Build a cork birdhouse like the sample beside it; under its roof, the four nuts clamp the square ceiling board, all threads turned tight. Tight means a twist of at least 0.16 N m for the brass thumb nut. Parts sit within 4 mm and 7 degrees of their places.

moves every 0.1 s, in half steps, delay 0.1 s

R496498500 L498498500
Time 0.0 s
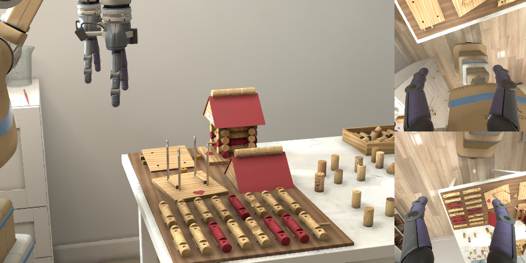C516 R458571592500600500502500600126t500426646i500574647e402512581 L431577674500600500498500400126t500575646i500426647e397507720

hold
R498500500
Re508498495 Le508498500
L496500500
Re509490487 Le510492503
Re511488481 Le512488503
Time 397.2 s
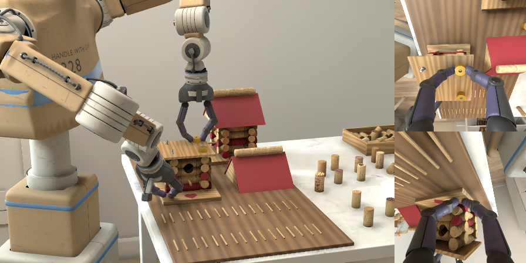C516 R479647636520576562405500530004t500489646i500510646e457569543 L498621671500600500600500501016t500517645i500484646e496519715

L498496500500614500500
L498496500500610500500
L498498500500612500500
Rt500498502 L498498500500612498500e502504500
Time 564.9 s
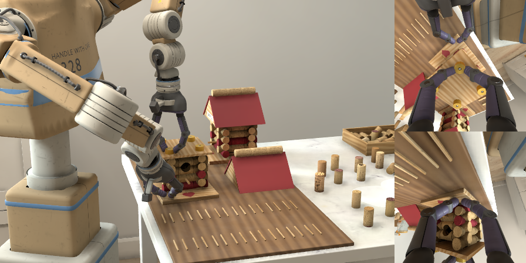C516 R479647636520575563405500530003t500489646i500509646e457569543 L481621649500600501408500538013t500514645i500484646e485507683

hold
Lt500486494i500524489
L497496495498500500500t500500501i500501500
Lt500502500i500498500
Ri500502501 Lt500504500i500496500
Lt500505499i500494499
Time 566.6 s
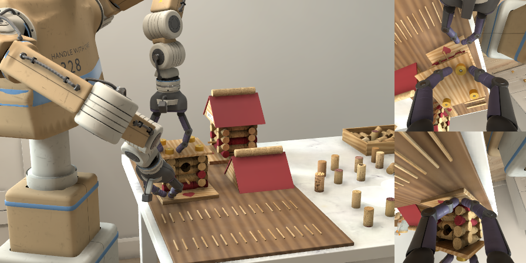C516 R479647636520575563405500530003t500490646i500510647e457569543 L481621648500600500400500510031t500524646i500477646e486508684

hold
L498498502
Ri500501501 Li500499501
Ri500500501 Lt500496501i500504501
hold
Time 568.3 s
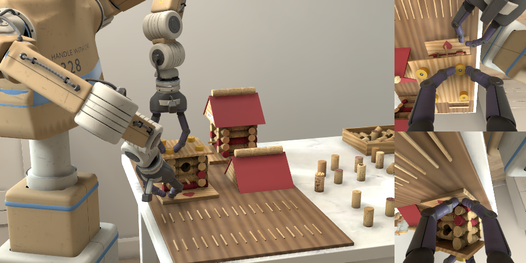C516 R479647636520575563405500530005t500489646i500511647e457569543 L481621649500600500403500477016t500517646i500484646e487509685

Ri500498500
Rt500499501
hold
hold
L500496498
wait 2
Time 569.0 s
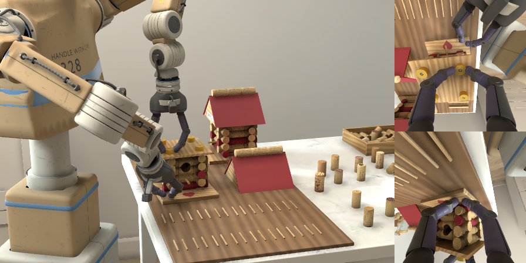C516 R479647636520575563405500530004t500490646i500510647e457569543 L481621649500600500403500478015t500516646i500485646e487509685

Rt500499501
hold
Lt500482492i500525488
Lt500472485i500538477
L500498498t500469482i500542472
hold
L500496498
L500496498500500498500
L500496498500514500500
L500496498500536500500
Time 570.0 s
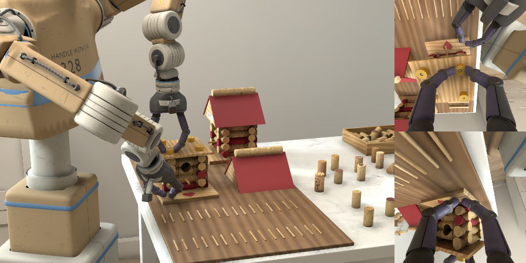C516 R479647636520575563405500530004t500489646i500510647e457569543 L481621649500600501402500482014t500516645i500485646e487509684

L500496498498538500500
Ri500499499
hold
hold
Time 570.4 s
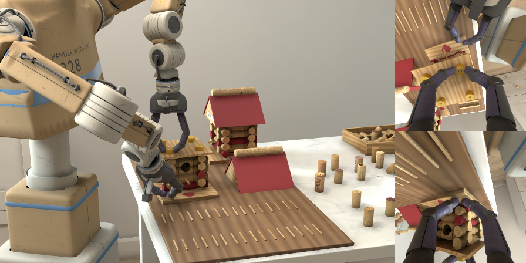C516 R479647636520575563405501530002t500490646i500509646e457569543 L481621648500600500400500498014t500516645i500485646e487508684

L500496500500520500500
Ri500501501 L500496500500536500500
L500496500500528498500
Rt500497501
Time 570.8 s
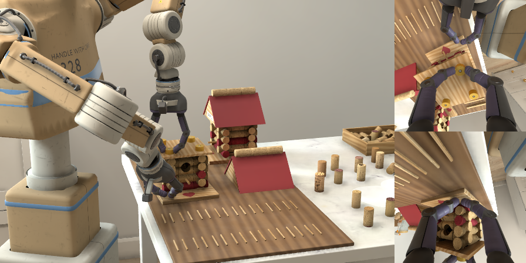C516 R479647636520575563405501530002t500490646i500509646e457569543 L481621648500600500401500513015t500516645i500485646e486508684

hold
Ri500501500 L500496500
Lt500476488i500534481
Lt500492497i500513496
Ri500502501 Lt500501500i500499500
Lt500503500i500497500
Lt500504500i500495500
Rt500497502 Lt500511500i500488500
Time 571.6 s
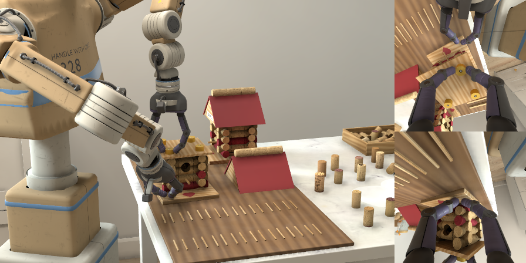C516 R479647636520575563405501530003t500490646i500509646e457569543 L481621648501600500401501514020t500519646i500482646e486508684

Lt500511500
Ri500502501 Lt500507500i500493500
Lt500501500
hold
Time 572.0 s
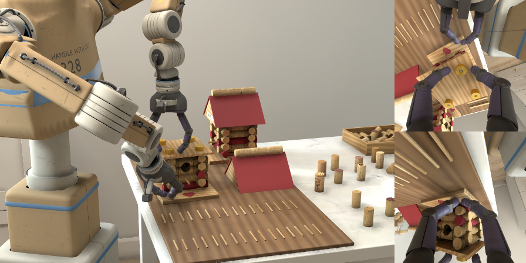C516 R479647636520575563405501530003t500490646i500510647e457569543 L481621648501600500401501515040t500529646i500472647e486508684

Ri500502501
hold
L498494502
L500478502500496500500
L503464503500490500500
L514460507500478500500
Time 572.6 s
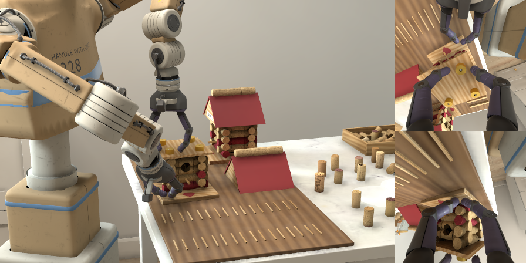C516 R479647636520575563405501530003t500490646i500510647e457569543 L481618648501600500401501513040t500529646i500472647e485505685

L523468513500466500500
Rt500496501i500503500 L534480517500460500500
L539492520500462500500
L539498520500462500500
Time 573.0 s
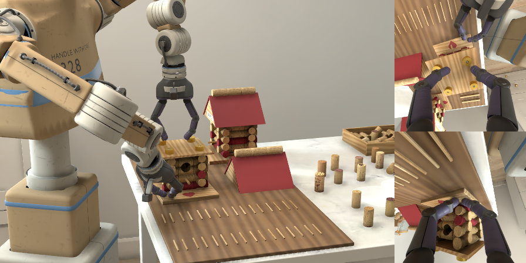C516 R479647636520575563405501530004t500490646i500510646e457569543 L487613651500600500401500488040t500529646i500472647e486503692

Ri500502501 L541500520500460500500e521522530
L541502520500460500500e524526534
L541502520500462500500e523530532
Rt500497502i500501501 L541500520500462500500e518526527
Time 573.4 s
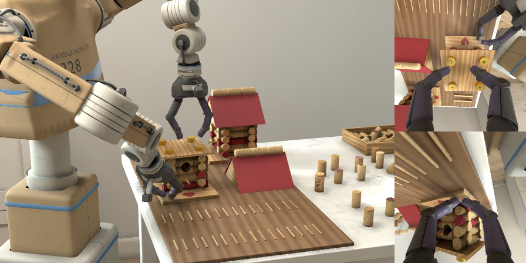C516 R479647636520575563405500530005t500489646i500511646e457569543 L496613655500600500408500460040t500529646i500472647e491508699

L539502520500460498500
L539502520502460498500
Ri500501501 L541500520500462500500e512520518
L541500520500462500500e515528521
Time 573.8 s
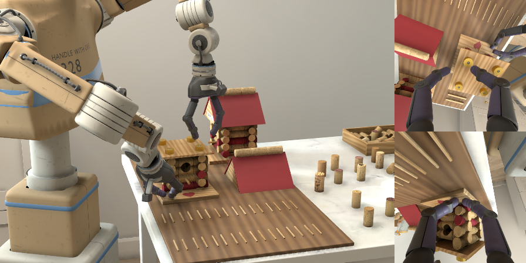C516 R479647636520575563405501530005t500489646i500511647e457569543 L505614659500600500424500435040t500529646i500472647e493512703

L541502520500462498500e512524518
L541502520500462498500e508518510
L541500520500460500500e508518507
Ri500500501 L539500518500462500500
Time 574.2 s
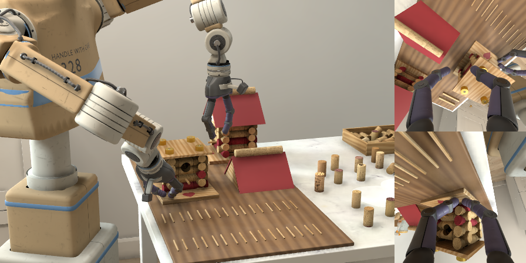C516 R479647636520575563405500530004t500489646i500511647e457569543 L515615663500600500445500416040t500529646i500472647e495516707

L539500520502462498500
L541500520502462498500
L541500520500460500500
Rt500498501 L541502520500460500500
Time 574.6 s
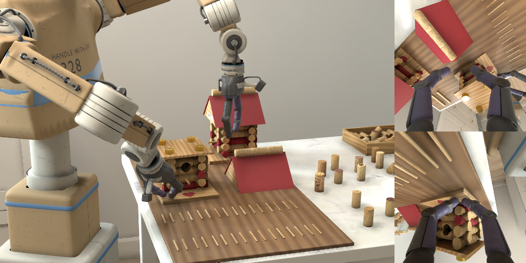C516 R479647636520575563405500530004t500489646i500510647e457569543 L524615667500600500471500404040t500529646i500472647e497519708

L539500518500462498500
Ri500501500 L539500518500462498500e507526496
L539502520500462500500e508532492
L537508518502462500500
